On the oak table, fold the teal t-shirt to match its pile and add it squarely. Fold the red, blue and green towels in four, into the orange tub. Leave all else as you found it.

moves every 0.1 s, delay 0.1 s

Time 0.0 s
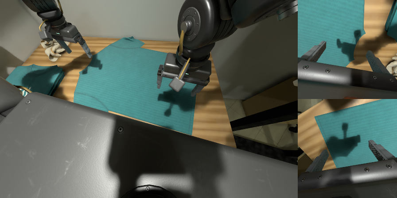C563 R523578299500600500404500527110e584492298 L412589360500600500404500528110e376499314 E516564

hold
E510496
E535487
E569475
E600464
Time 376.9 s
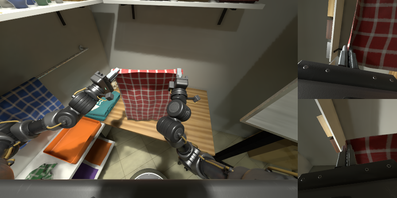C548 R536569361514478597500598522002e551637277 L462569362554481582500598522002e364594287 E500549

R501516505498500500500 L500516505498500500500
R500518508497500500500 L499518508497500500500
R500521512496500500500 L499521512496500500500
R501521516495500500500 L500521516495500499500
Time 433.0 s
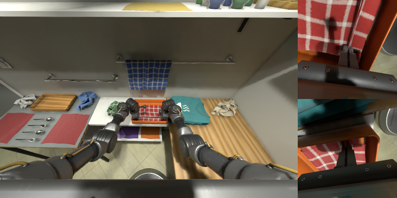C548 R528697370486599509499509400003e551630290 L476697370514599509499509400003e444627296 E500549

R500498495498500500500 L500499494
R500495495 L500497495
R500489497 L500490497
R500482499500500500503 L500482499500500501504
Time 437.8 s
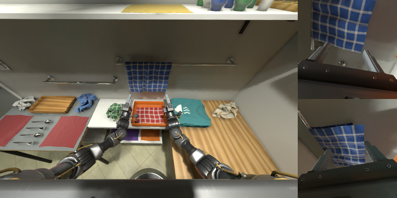C548 R532646386481469593500595531089e571642266 L465646387522470593500595531089e418638275 E500549

B517500500
hold
hold
hold
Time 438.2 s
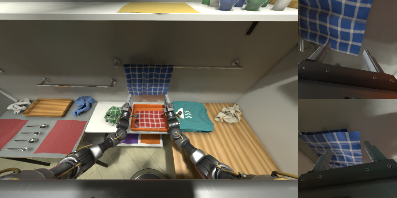C548 R532647385481470593500595530089e571642264 L465647386522471593500595530089e418638273 E500549

hold
hold
hold
hold
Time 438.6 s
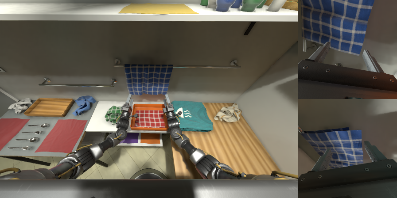C548 R532647385481470593500595530089e571642265 L465647386522471593500595530089e418638274 E500549

hold
hold
hold
R499502507500500500500 L499503508500500500500
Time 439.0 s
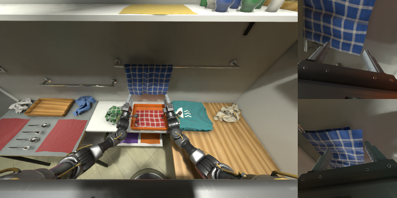C548 R532646386481470593500595531089e571642267 L465646387522470593500595531089e418638276 E500549

R499501511501500500500 L499504513501500500500
R498500516502500500500 L499503518502500500500
R498500520 L499504523502500500500
R498500524502500500500 L498503526
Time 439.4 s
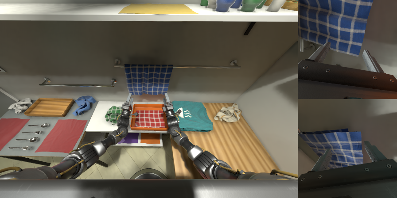C548 R532646390481468593500595533089e569641270 L465647392522468592500595532089e422637278 E500549

R499500524 L499502526501500500500
R499500522 L499500523
R499498519 L500498520
R500497517 L500497517
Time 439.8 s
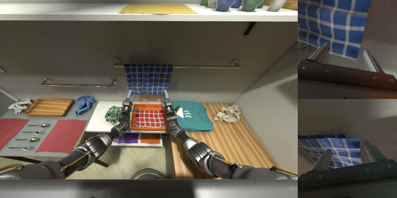C548 R531646399481467592500594534089e563637279 L464648402522467592500594534089e430634287 E500549

R500496516 L501497516
R501497514 L500497514
R501498510500500500487 L500497510500500499487
R501497506 L500498505
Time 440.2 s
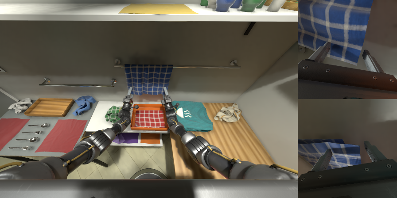C548 R531645406481467592500594534089e561633286 L464647408522467592500594534089e435630293 E500549

R500497502500500499475 L500497502500500500474
L500497501
R500499501500500500490 L500498501500500500481
R500501502500500500490 L500500502500500500500
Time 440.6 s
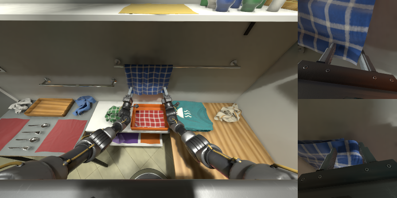C548 R531644407480467592501594534053e561632288 L464646409522467592501594534053e436629295 E500549

R500501502500500500490 L500501502500500500490
R500501501500500500490 L500502501500500500490
R500502500500500500490 L500503500500500500490
R500503501500500500490 L500504501500500500490
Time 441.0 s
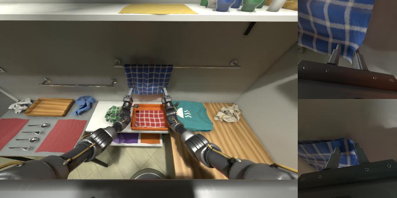C548 R531645407480467592501594534033e560632289 L464646410522467592501594534027e437628295 E500549

R500505501500500500490 L500504501500500500490
R500505502500500500470 L500505502500500500490
R500505502 L500505502500500500484e512492508
R500503501
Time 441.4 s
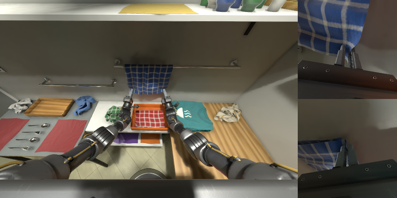C548 R531647408480467592501594534002e558631290 L464648410522467592501594534006e440627297 E500549

hold
hold
hold
hold
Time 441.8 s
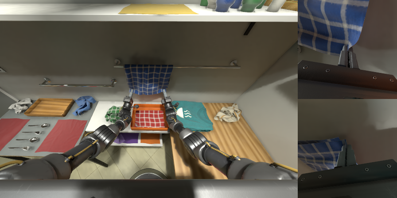C548 R531647408480467592501594534002e557630291 L464649410522467592501594534002e442625298 E500549

hold
hold
hold
hold
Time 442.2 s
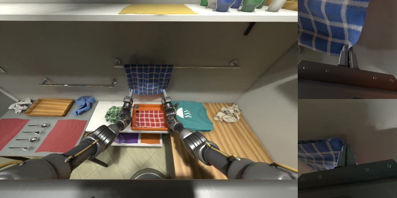C548 R531647408480467592501594534002e557630291 L464649410522467592501594534002e442625298 E500549

hold
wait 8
R500497497 L499495498
R500493494499500500500 L499491493
R500489490 L500487486499500500500
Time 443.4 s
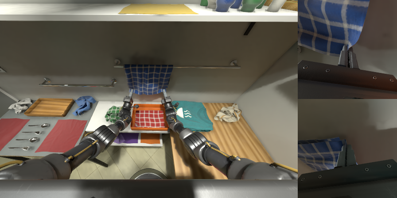C548 R531647408480467592501594534002e558631290 L464648410522467592501594534002e441626297 E500549

R500486486499500500500 L500483482e460514480
R500482484 L500478480499500500500e458510483
R500479483499500500500 L500476481499500500500
R500473482498500500500 L501471481498500500500
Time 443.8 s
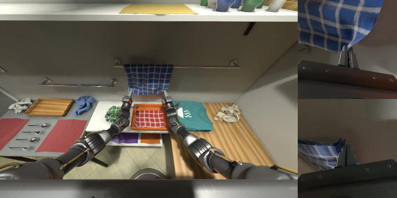C548 R531641403481468593501595532002e565635283 L464642405522468592500595532002e426631290 E500549

R500470481498500500500 L501469480498500500500
R500467480498500500500 L500467481498501500500
R500466481498500500500 L500467482498501500500
R500464482498500500500 L500464482498500500500e474495495
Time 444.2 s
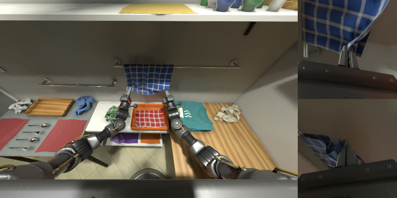C548 R531630396481471594501596529002e573639275 L464630397522472593501596529002e412632284 E500549

R500464482 L500464482e477494497
R501462482499500500500 L499462482499500500500
R500461481 L500461482
R501460481499500500500 L500460482499500500500
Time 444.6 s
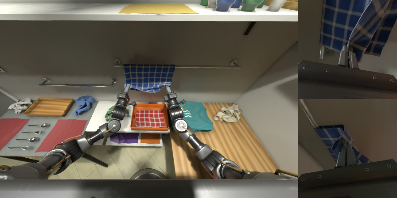C548 R531615388481474595501596527002e579640270 L464615389522474594500596526002e402630283 E500549

R501460482499500501500 L500459482
R501460483499500501500 L499459482499500500500
R500460484499500500500 L499460483e491493504
R500460485 L499461485
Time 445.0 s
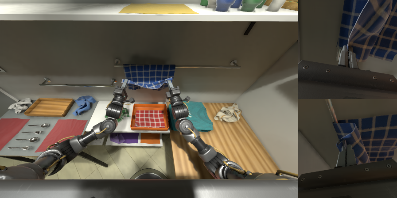C548 R531599381481475595500597525002e581640269 L464599382522476595500597525002e398629282 E500549

R501460486499500500500 L499461486499500500500
R501462487 L499462487
R500464488 L500463488
R500465489 L500465489
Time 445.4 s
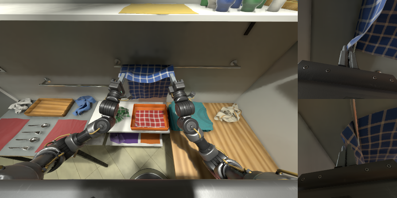C548 R532584375481477595501597524002e580639272 L463584376522477595500597524002e396626285 E500549

R500465490 L500465490e504493514
R501466490 L499466490
R500465490 L499465490
R500465490 L500465491
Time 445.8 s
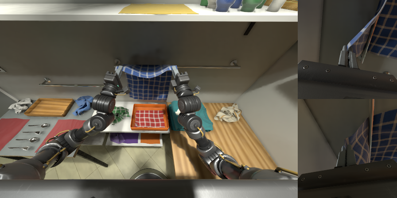C548 R532570371481477595500597524002e576637277 L463570372522477595500597524002e398624290 E500549

R500465491 L500466491
R501471493 L500472493
R501480496 L499480496
R500490498 L500489498
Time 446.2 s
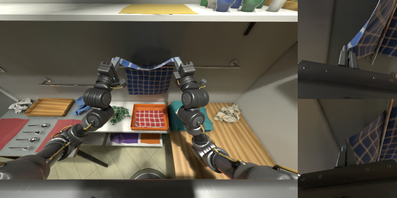C548 R532557367481477595500597524002e568634285 L463557368522477595500597524002e405622296 E500549

L500496499
hold
hold
hold
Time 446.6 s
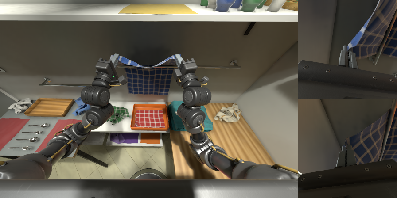C548 R532554367481477595500597524002e566633286 L463554368522477595500597524002e407621297 E500549

hold
hold
B492500492
B477500479
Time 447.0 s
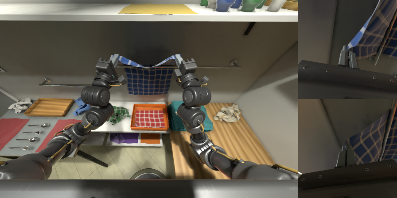C548 R532554367481477595500597524002e566633286 L463554368522477595500597524002e407622297 E500549

R502498495 B462501466
B454502458
L503495490 B454502458
B464501469
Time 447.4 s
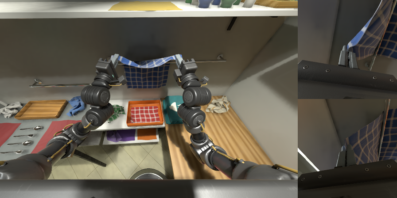C548 R532554367481477595500597524002e566633285 L463554368522477595500597524002e407621296 E500549

B479500483
R494504512 L494506511 B494500490
B500500482
R500502505 L501502505 B501500466
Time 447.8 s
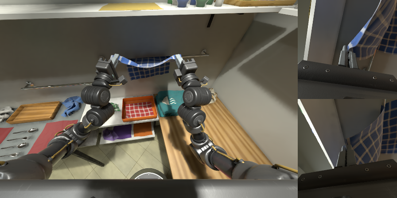C548 R532554367481476595500597524002e566634288 L463554368522477595500597524002e407622299 E500549

R506499496 B500500450
B500500441
L504498497 B500500438
B500500443
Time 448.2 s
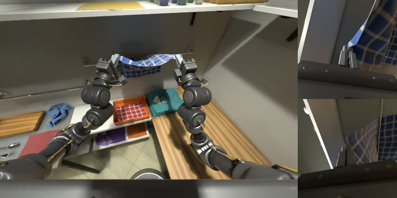C548 R532554367481476595500597524002e566633287 L463554368522477595500597524002e406622298 E500549

B500500454
B500500469
L499499497 B500500486
R499499498 L499499497
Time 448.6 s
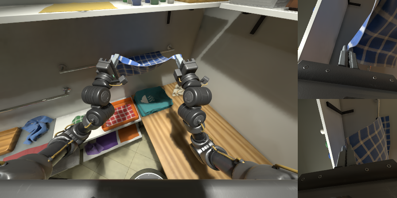C548 R532554367481477595500597524002e567633286 L463554368522477595500597524002e407622297 E500549

B500500500
B500500497
L499500501 B500500495
B500500493
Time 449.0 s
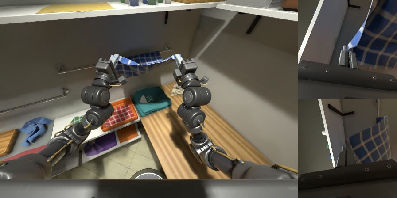C548 R532554367481477595500597524002e566633286 L463554368522477595500597524002e407622297 E500549

B500500492
B500500490
B500500489
B500500488
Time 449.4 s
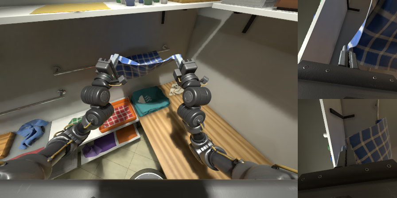C548 R532554367481477595500597524002e565633286 L463554368522477595500597524002e406621298 E500549

B500500487
B500500486
B500500486
B500500485
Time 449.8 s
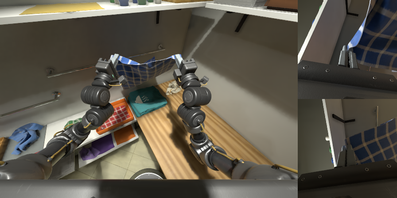C548 R532554367481477595500597524002e566633286 L463554368522477595500597524002e407621297 E500549

B500500484
B500500483
B500500483
B500500482
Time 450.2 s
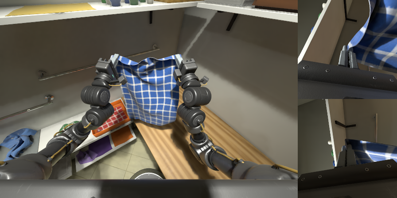C548 R532554367481477595500597524002e566633286 L463554368522477595500597524002e407621297 E500549

B500500482
B500500482
B500500483
B500500484
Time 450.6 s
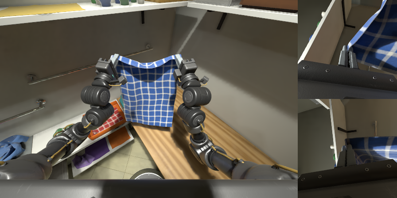C548 R532554367481477595500597524002e566633286 L463554368522477595500597524002e406622297 E500549

B500500484
B500500484
B500500484
B500500485
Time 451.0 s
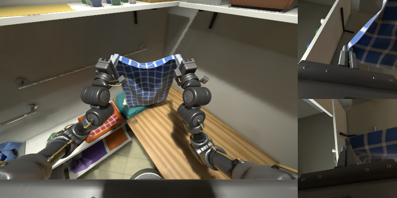C548 R532554367481477595500597524002e566633286 L463554368522477595500597524002e407622297 E500549

B500500486
B500500487
B500500488
B500500490
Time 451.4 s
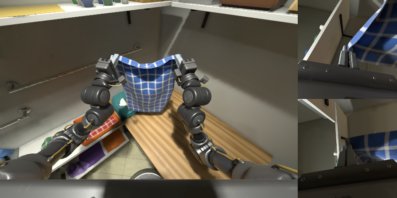C548 R532554367481477595500597524002e566633286 L463554368522477595500597524002e406621297 E500549

B500500491
B500500492
B500500494
B500500495
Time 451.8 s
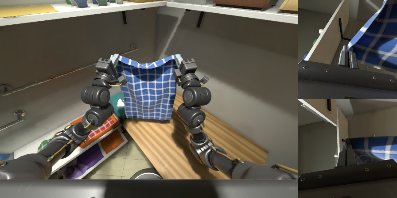C548 R532554367481477595500597524002e566633286 L463554368522477595500597524002e407622297 E500549

hold
B500500498
hold
hold
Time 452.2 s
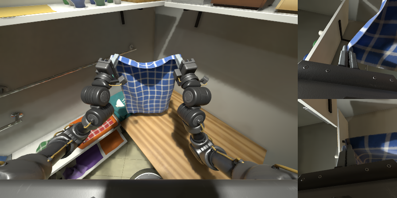C548 R532554367481477595500597524002e566633286 L463554368522477595500597524002e406622297 E500549

hold
hold
hold
hold
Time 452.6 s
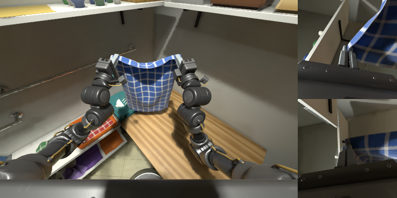C548 R532554367481477595500597524002e566633286 L463554368522477595500597524002e407621297 E500549

hold
hold
hold
hold
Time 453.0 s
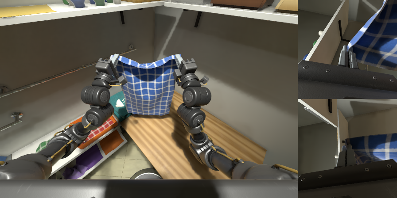C548 R532554367481477595500597524002e566633286 L463554368522477595500597524002e407621297 E500549

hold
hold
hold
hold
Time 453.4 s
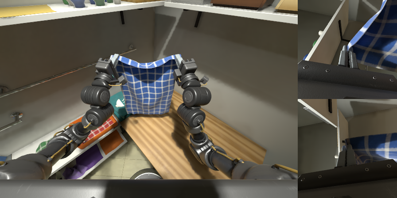C548 R532554367481477595500597524002e566633286 L463554368522477595500597524002e407621297 E500549

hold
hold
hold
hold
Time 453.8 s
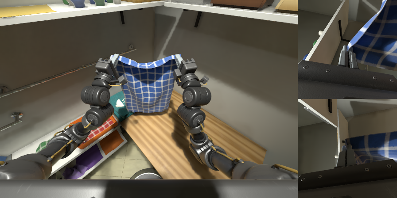C548 R532554367481477595500597524002e566633286 L463554368522477595500597524002e407621297 E500549

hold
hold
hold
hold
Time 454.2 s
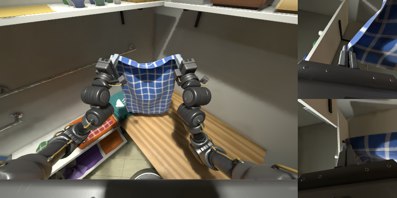C548 R532554367481477595500597524002e566633286 L463554368522477595500597524002e406621297 E500549

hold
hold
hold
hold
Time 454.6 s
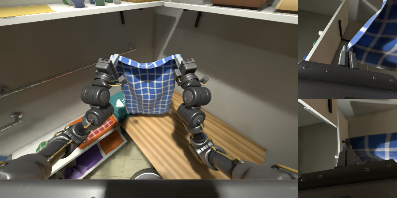C548 R532554367481477595500597524002e566633286 L463554368522477595500597524002e406621297 E500549

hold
B501500500
B510500500
B524500500
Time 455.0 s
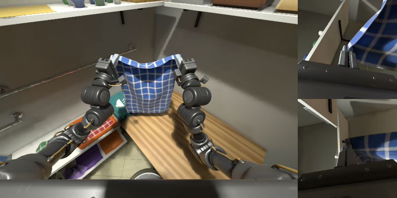C548 R532554367481477595500597524002e566633287 L463554368522477595500597524002e406621298 E500549

B538500499
B545500499
B545500499
B534500500
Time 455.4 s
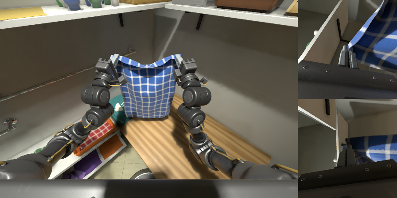C548 R532554367481477595500597524002e565634287 L463554368522477595500597524002e407622298 E500549

B517500500
B504500496
B500500487
B499500474
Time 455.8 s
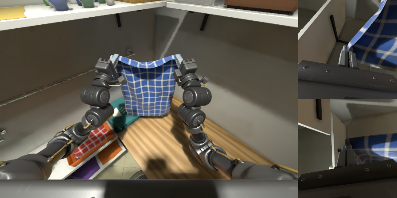C548 R532555366481477595500597523002e565633282 L463555367522478595500597523002e407622293 E500549

R502500501 B499500462
L503504510 B500500451
R503503507 L503503508 B501500443
B500500436
